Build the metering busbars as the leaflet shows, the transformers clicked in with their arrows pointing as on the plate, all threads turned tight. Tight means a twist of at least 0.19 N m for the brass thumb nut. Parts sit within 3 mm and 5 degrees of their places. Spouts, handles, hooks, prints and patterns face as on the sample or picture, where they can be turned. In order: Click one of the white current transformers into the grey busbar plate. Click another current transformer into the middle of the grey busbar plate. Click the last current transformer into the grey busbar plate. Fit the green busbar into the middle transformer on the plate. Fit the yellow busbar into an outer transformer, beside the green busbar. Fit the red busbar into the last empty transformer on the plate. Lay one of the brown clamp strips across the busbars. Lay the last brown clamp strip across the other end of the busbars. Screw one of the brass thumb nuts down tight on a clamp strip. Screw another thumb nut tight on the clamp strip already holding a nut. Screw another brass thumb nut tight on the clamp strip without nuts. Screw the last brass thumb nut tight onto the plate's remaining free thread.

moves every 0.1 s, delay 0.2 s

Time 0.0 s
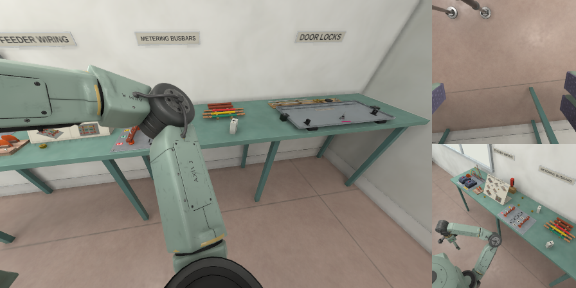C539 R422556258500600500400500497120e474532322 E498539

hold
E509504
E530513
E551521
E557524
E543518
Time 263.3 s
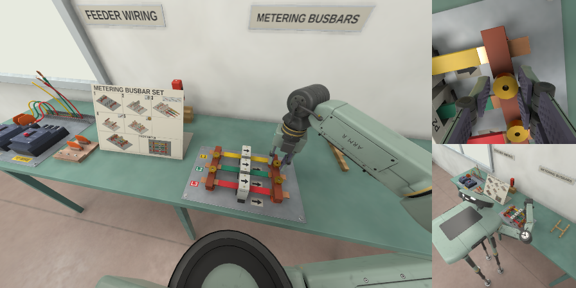C545 R557602334500600500595500468032e592556252 E512545

R500500500500440500500
R500500500500439500500e500500499
R500500500500440500500e500499499
R501500499500440500500e500498498
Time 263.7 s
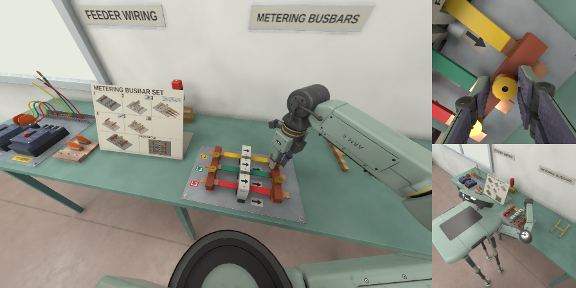C545 R557602334500600500578500563032e592556252 E512545

R500500499500440500500e500499499
R500500500500441500500e501502499
R500500500500440500500e500499499
R501500500500442500500e500501501
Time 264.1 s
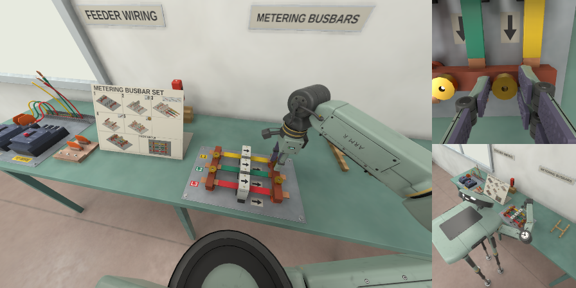C545 R557602333500600500499500600032e592556251 E512545

R501500500500440500500e499496500
R500500500500440500500e500500501
R500500500500440500500e501503501
R500500501500440500500e500500501
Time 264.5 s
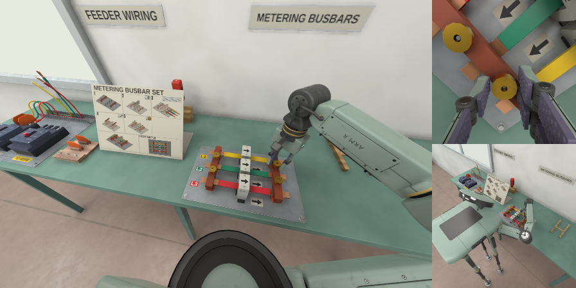C545 R558602333500600500423500564032e592555251 E512545

R501500501500442500487
R500500500500461500500
R500501500500483500500
hold
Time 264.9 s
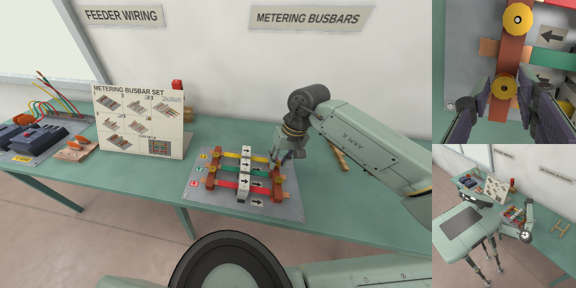C545 R558602334500600500400500492031e593557252 E512545

R500500500
R500500500500501500491
hold
hold
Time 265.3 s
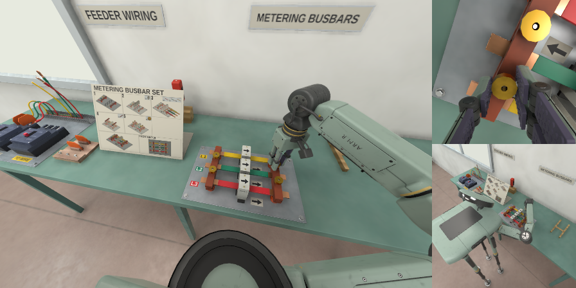C545 R558602334500600499403500477026e593558252 E512545

R500500500500501500500
R500500500500520500500
R500500500500543500500e496482496
R500500500500555500500
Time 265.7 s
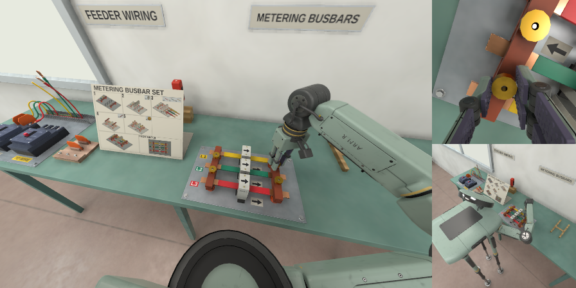C545 R558602334500600499402500482026e593557252 E512545

R499500500500559500500
R499500500500560500500
R499500500500560500500
R499500500500559500500e495486497
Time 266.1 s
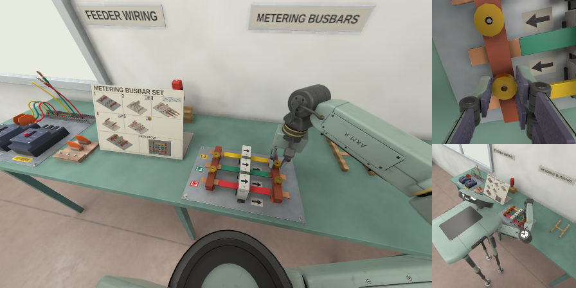C545 R558602334499600500420500560026e590548250 E512545

R499500500500559500500e497493499
R499500500500559500500e500499500
R499500500500560500500e500499500
R499500500500560500500e500500501
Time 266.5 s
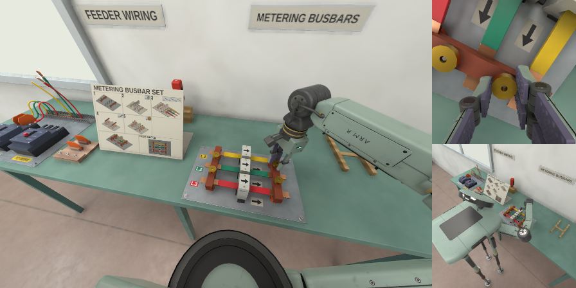C545 R557602334500600500495500600026e589544249 E512545

R499501500500560500500e499499501
R499501500500559500500e501504502
R499501500500559500500e500501501
R499501500500560500500e501503501
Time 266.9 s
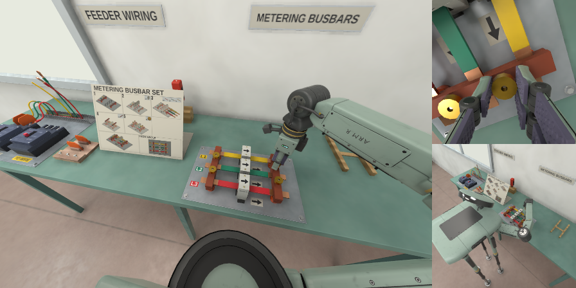C545 R557602334500600501574500567026e589544249 E512545

R499501500500560500500e500499501
R499501500500559500500e501502501
R499501500500559500500e499497500
R499501500500558500500e501502501
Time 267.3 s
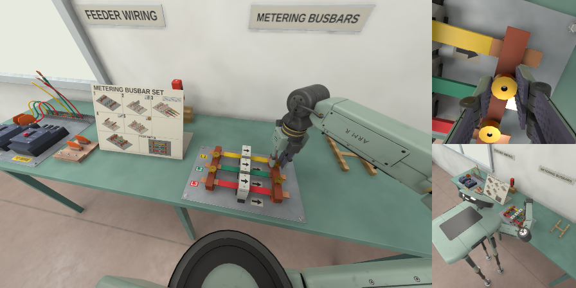C545 R558602334501600500599500484026e589545249 E512545

R499501500500560500500e500500501
R499501500500560501500e501504501
R500501500500559501500e499498500
R500501500500559500500e501503501
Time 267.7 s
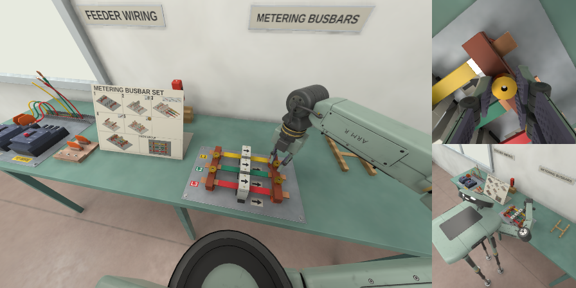C545 R558602334501600500550500414026e589544249 E512545

R500501500500560500500e500500500
R500501500500559500500
R500501500500557500500
R500501500500540500500e495487498
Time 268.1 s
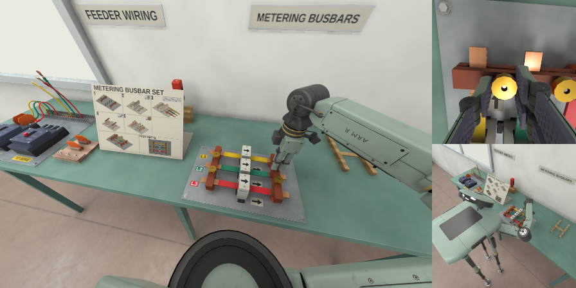C545 R558602334500600500465500406026e588542249 E512545

R500501500500516500500
hold
hold
R500501500500499500510
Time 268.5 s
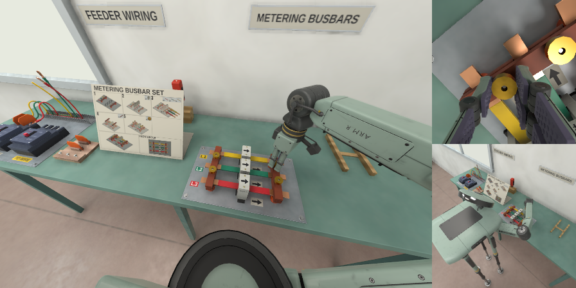C545 R558602334500600499427500432026e587538249 E512545

R500500500500499500506
hold
hold
R500500500500491500500
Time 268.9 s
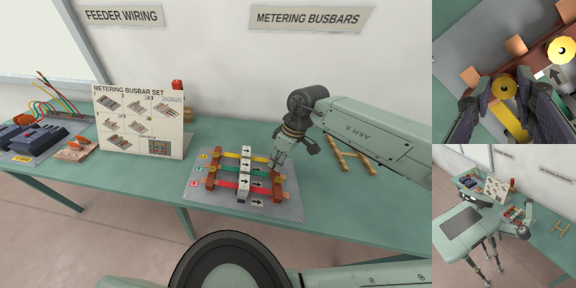C545 R558602334500600499427500432032e587538248 E512545

R500500501500468500500
R500500501500449500500
R500500500500443500500
R499500500500441500500e508524504
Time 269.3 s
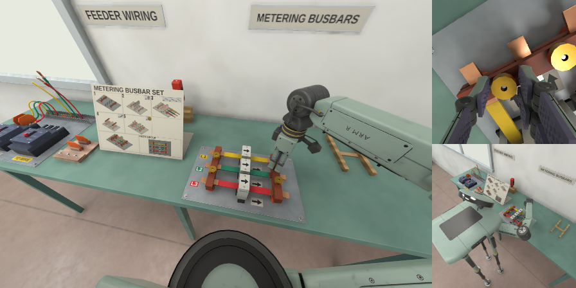C545 R558602334500600499452500412032e589543249 E512545

R499500500500440500500
R500500501500440500500
R500500500500440500500
R499500500500441500500e502508502
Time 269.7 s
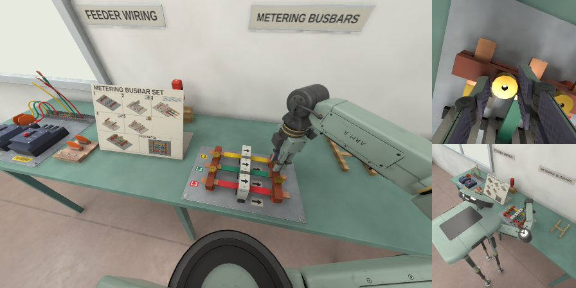C545 R558602334500600500537500407032e592552251 E512545

R499500500500440500500e501503500
R500500500500442500500
R500500500500440500500e500500499
R500501500500440500500
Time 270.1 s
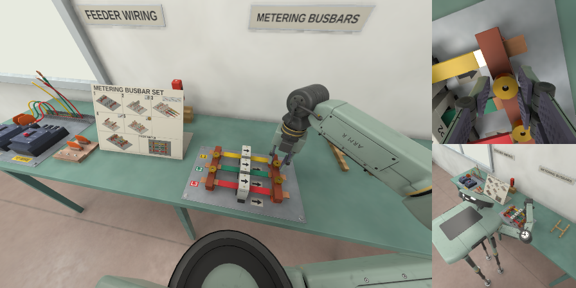C545 R557602334500600500595500469032e593556252 E512545

R500500499500440500500e499495498
R500500499500440500500e500499499
R500500499500440500500e500499499
R500500500500440500500e500499499
